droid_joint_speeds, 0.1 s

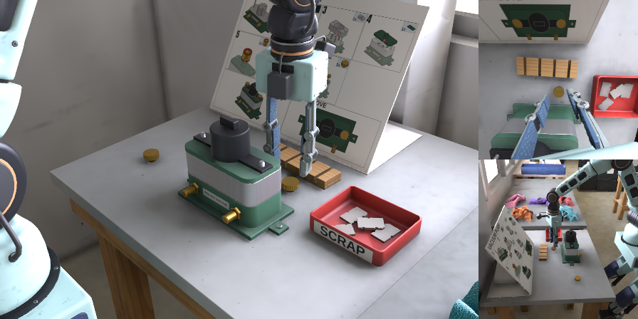R joints -14 28 -24 104 14 52 -33, 503 -37 63, -1 0 -100, 29 -96 -1, 44. Torso joints 280. Camera -55 -538 513, 57 64 -51, 73 -68 -5

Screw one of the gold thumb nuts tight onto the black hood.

[0.01, 0.04, 0.02, 0.03, 0.02, -0.07, -0.01, 0.68, 0.000]
